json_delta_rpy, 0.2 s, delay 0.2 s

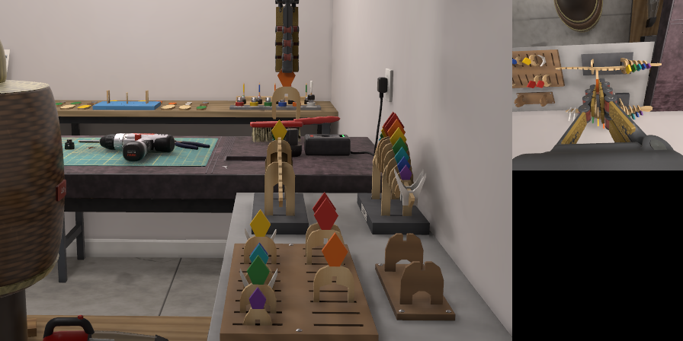R 611 176 306, 0 -1 -100, 3 100 -1, 5. Camera 527 -1311 382, 2 98 -19, 100 -2 0

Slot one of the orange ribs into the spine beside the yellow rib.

{"arm": {"position": {"x": -3.3, "y": 29.4, "z": -27.4}, "grip": 0.00}}
